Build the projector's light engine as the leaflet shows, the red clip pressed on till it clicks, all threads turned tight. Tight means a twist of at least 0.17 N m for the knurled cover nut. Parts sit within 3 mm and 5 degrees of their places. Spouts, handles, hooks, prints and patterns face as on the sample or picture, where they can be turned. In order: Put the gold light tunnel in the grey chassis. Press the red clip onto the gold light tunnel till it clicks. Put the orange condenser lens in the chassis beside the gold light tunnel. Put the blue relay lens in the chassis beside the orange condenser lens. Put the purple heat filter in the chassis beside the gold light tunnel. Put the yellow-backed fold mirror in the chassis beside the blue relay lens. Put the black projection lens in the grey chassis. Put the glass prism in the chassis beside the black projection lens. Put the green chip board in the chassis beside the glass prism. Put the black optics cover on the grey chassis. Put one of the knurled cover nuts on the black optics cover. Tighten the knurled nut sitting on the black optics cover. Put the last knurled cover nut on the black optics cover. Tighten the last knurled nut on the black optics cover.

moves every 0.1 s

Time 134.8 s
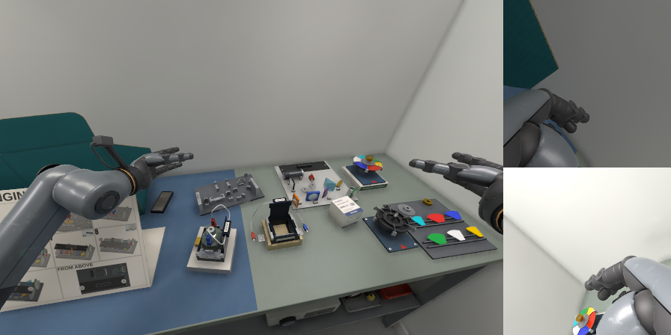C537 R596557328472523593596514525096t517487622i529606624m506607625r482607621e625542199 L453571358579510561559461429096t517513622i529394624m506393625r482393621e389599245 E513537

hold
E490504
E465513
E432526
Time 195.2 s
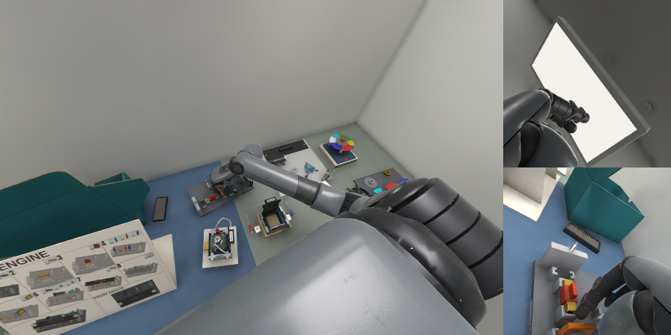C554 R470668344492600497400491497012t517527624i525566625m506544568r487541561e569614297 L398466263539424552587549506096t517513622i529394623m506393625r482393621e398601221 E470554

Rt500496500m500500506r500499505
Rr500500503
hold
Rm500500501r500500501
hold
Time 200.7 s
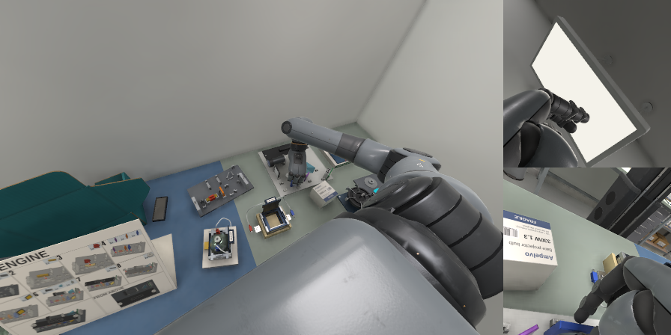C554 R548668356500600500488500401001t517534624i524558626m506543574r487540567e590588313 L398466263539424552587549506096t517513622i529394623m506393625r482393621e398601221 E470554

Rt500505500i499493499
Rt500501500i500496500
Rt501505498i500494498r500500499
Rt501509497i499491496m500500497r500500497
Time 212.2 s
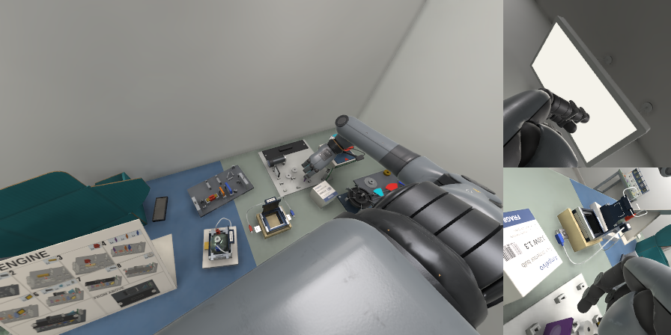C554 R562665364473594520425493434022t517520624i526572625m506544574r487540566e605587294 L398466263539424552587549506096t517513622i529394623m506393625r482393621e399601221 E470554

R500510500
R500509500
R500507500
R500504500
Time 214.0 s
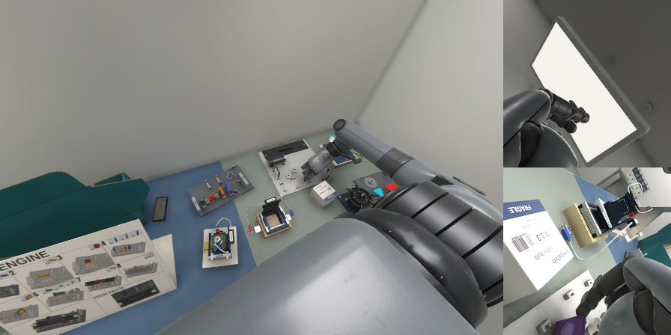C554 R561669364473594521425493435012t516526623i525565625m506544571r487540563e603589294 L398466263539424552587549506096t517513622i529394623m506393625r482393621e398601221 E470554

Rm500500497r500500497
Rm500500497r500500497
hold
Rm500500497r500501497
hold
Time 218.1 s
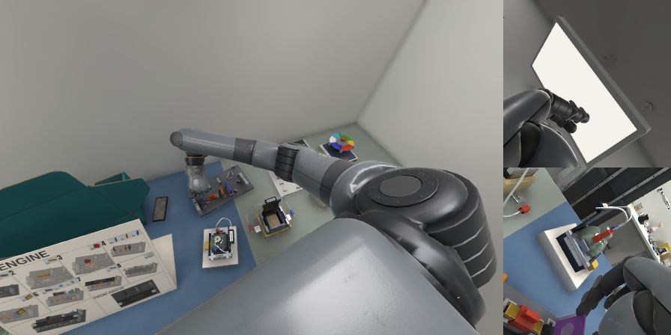C554 R451661330472594481535492407013t516526623i525565625m506545564r486543556e528595323 L398466263539424552587549506096t517513622i529394623m506393625r482393621e399601221 E470554

R501503500500502500500t504511498
R501503500500502500500
R500504500
R500505500
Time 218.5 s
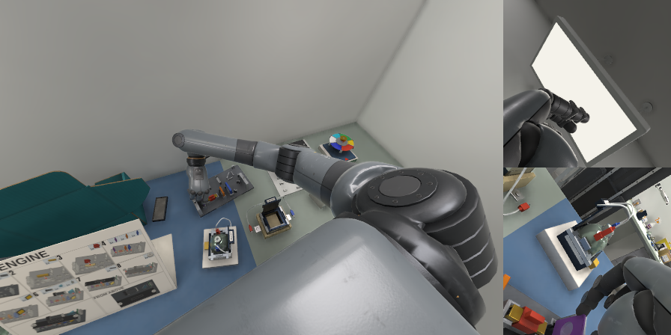C554 R452662330471594482532492406013t518526624i525565625m506545564r486543556e529596323 L398466263539424552587549506096t517513622i529394623m506393625r482393621e398601221 E470554

R500506500
R500506500
R501506500
R501506500
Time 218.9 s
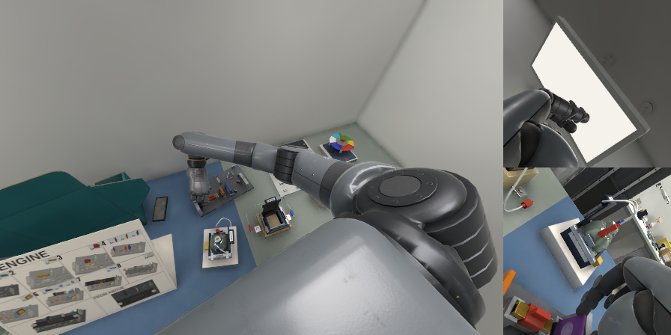C554 R452665330471594482532492406013t518526624i525565625m506545564r486543556e528596322 L398466263539424552587549506096t517513622i529394623m506393625r482393621e398601221 E470554

R500505500t501511497
R500505500
R500505500
R500505500
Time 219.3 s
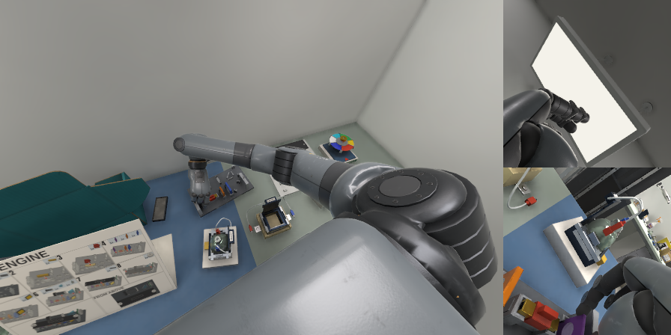C554 R452667330471594482532492406013t517526623i525565625m506545564r486543556e527596321 L398466263539424552587549506096t517513622i529394623m506393625r482393621e398601221 E470554

R500505500
R500505500
R500506500
R501506500
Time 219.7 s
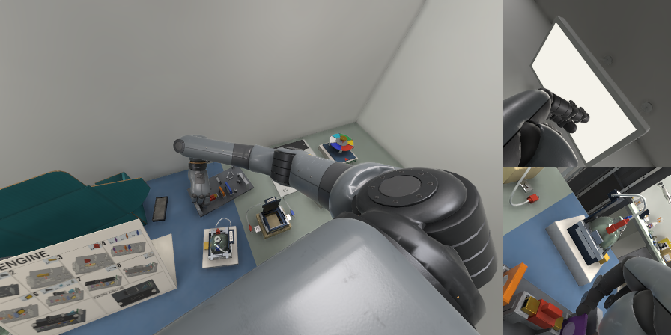C554 R451669330471594482533492406012t516526623i525565625m506545564r486543556e526596321 L398466263539424552587549506096t517513622i529394623m506393625r482393621e398601221 E470554

R500499500
R500499501
hold
hold
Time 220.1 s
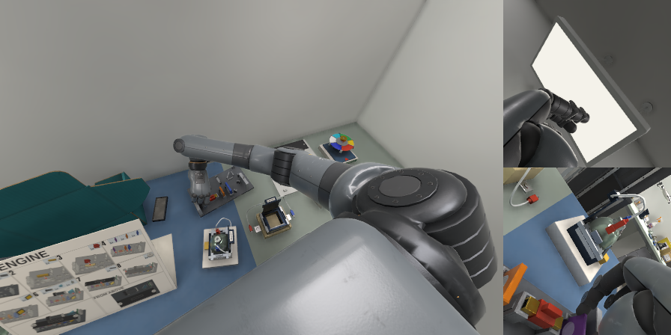C554 R451668330471594482533492406013t517526623i525566625m506545564r486543556e526596321 L398466263539424552587549506096t517513622i529394623m506393625r482393621e398601221 E470554

hold
R500501500
Rt502506499i499494498
R501501500t500501500i500499500
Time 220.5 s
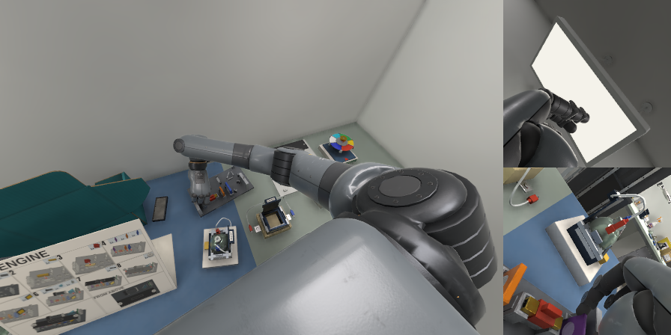C554 R451668331471594482533492406013t517526623i525566625m506545564r486543556e526596321 L398466263539424552587549506096t517513622i529394623m506393625r482393621e398601221 E470554

Rt500499500i500501500
Rt500498500i500501500
Rt500498500i500502500
Rt500498500i500503500
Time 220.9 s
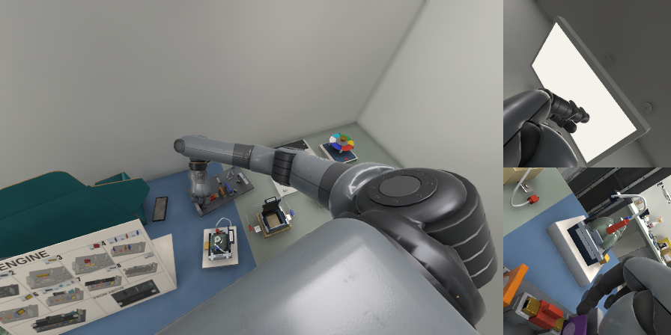C554 R452669330471594482532492406016t516524623i525568625m506545564r486543556e526596321 L398466263539424552587549506096t517513622i529394623m506393625r482393621e398601221 E470554

Rt500497500i500503500
Ri500503500m500499503r500499503
Rt501498500m500499507r500498506
Ri500502500m500499507r500497507
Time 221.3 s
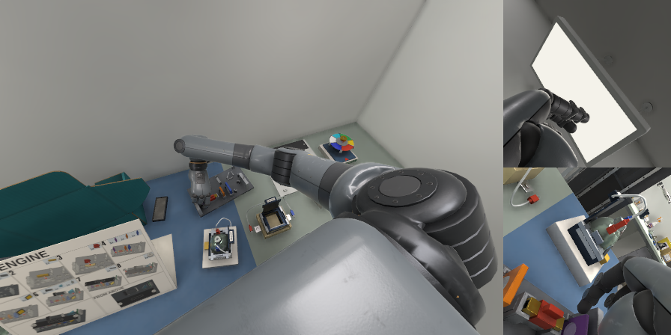C554 R452669330471594482532492406020t516521623i526571625m506543568r487541560e526597321 L398466263539424552587549506096t517513622i529394623m506393625r482393621e398601221 E470554

R500499500m500500506r500499506
R500498500m500500505r500500504
R500494500r500500503
R500487500r500500502
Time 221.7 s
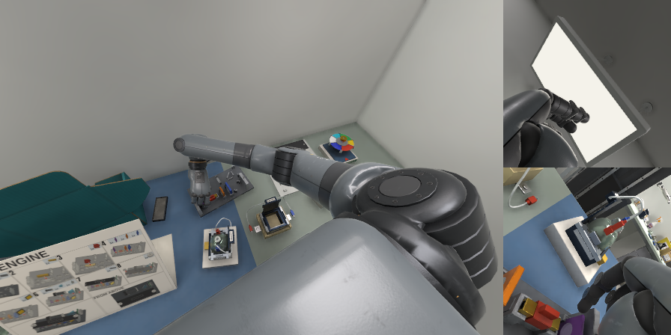C554 R452667330471594482532492406020t517521623i526572625m506543574r487540566e527596321 L398466263539424552587549506096t517513622i529394623m506393625r482393621e399601221 E470554

R502478501
R506471502500501500500
R512471505501505501500
R518480507502511503500
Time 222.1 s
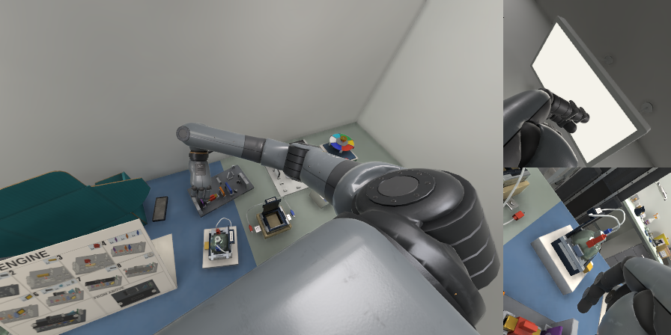C554 R455655332469594485527494404021t517521623i526572625m506543574r487540567e535596324 L398466263539424552587549506096t517513622i529394623m506393625r482393621e399601221 E470554

R522489509502516504500
R523495510503517504500
R524498510503517504500
R524499510503518504500
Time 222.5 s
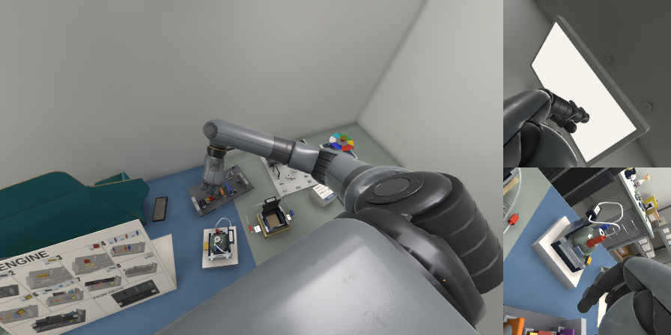C554 R465653337461592498502499400021t517521623i526572625m506543574r487540567e553599322 L398466263539424552587549506096t517513622i529394623m506393625r482393621e398601221 E470554

R523500510504518503500
R523501510504518502500
R523501510504518501500
R523500510503518500500
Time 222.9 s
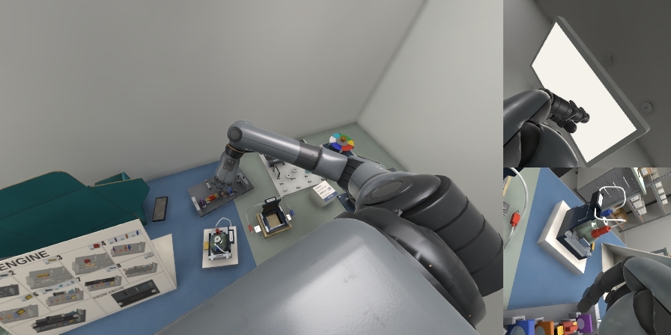C554 R474653342461591513478504403021t517521623i526572625m506543574r487540567e570600316 L398466263539424552587549506096t517513622i529394623m506393625r482393621e398601221 E470554

R523500511503518499500
R523501511503518498500
R522501511502518498500
R522500511501518497500
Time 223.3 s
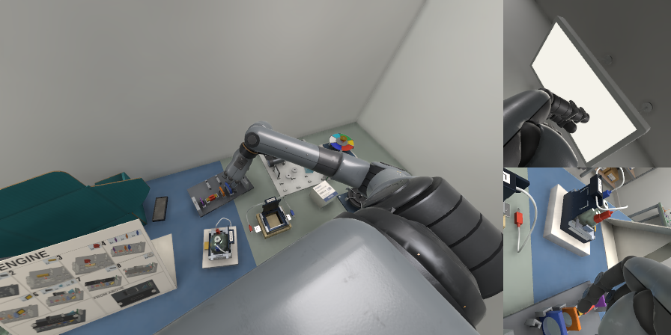C554 R485653348470591527449509414021t517521623i526572625m506543574r487540567e581598310 L398466263539424552587549506096t517513622i529394623m506393625r482393621e398601221 E470554

R522500511500518496500
R521500511499517495500
R521500512499517494500
R521500511498517494500
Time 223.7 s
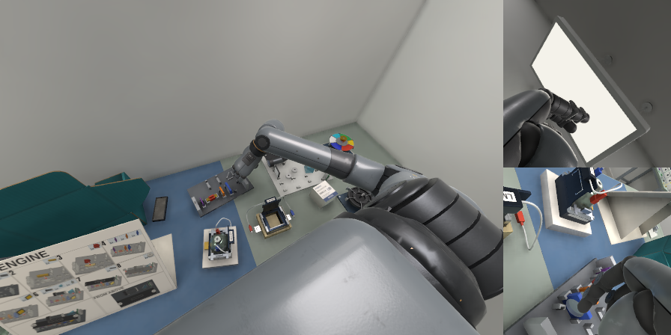C554 R495653353485594532430513430021t517521623i526572625m506543574r487540567e587597307 L398466263539424552587549506096t517513622i529394623m506393625r482393621e398601221 E470554

R520499511496517494500
R520500511495517494500
R519500512495517494500
R519500512493516494500
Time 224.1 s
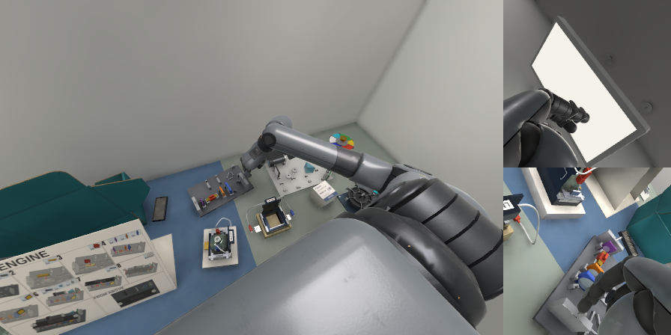C554 R504653358501596526415515449021t517521623i526572625m506543574r487540567e590595306 L398466263539424552587549506096t517513622i529394623m506393625r482393621e398601221 E470554

R519500512492516494500
R519499512492515495500
R518500511491515495500
R518500512491515496500
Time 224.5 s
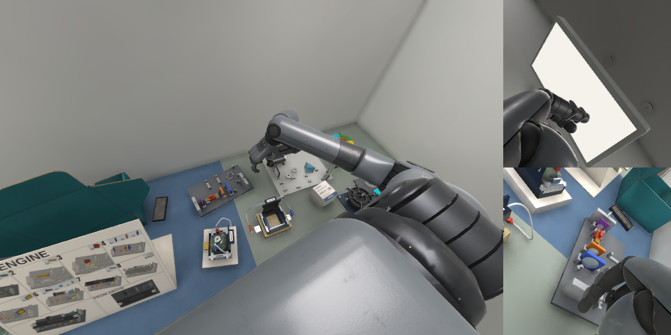C554 R512653362513598513408517466021t517521623i526572625m506543574r487540567e591593307 L398466263539424552587549506096t517513622i529394623m506393625r482393621e398601221 E470554

R518499512490515496500
R518500512490515497500
R518500511489515497500
R518501511489514498500
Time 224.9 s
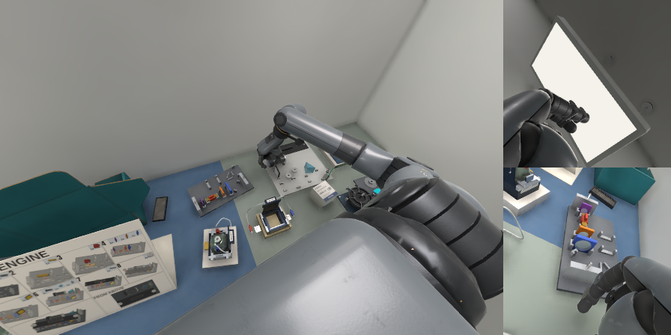C554 R521653367519598492402518487021t517521623i526572625m506543574r487540567e590592309 L398466263539424552587549506096t517513622i529394623m506393625r482393621e398601221 E470554

R518502512489514499500
R518503511489514499500
R516505510489514499500
R512507508490512500500
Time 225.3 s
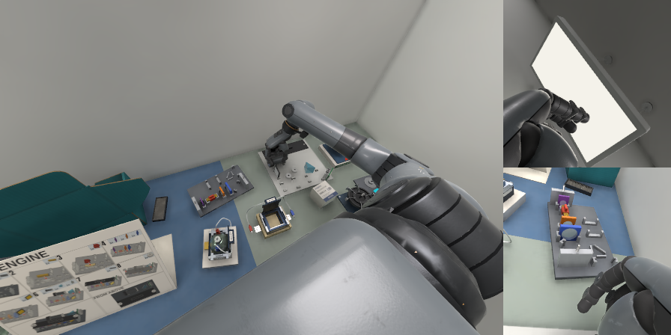C554 R528655371516595472402518504021t517521623i526572625m506543574r487540567e588592311 L398466263539424552587549506096t517513622i529394623m506393625r482393621e398601221 E470554

R508509505493509501500
R504512502496505500500
R501511501
R500506500
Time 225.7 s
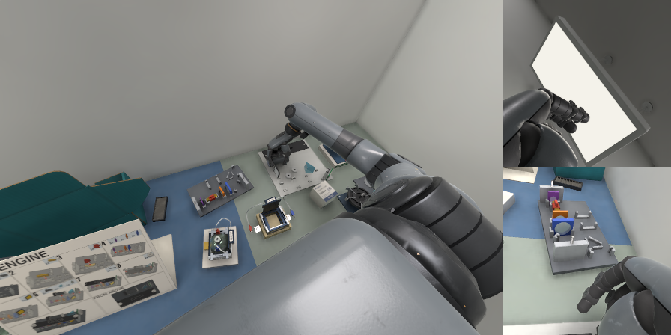C554 R529660372514593465402518510021t517521623i526572625m506543574r487540567e585593312 L398466263539424552587549506096t517513622i529394623m506393625r482393621e398601221 E470554

R500502499500500500500
hold
hold
R500504500t500504500i500496500
R500508500
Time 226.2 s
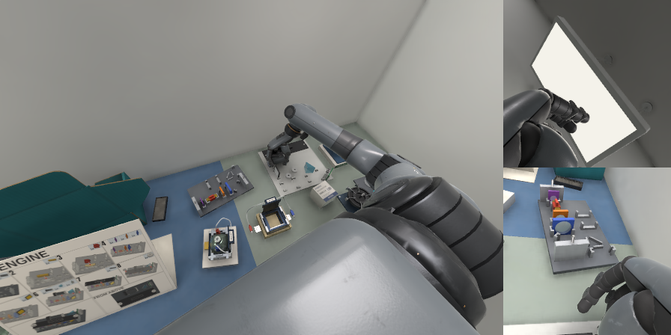C554 R529660372514593465402518510020t517521623i526572625m506543574r487540567e585594312 L398466263539424552587549506096t517513622i529394623m506393625r482393621e398601221 E470554

R499513500i500496500
R499515500t500503500i500496500
R500515500t500503500i500496500
R500513500i500496500
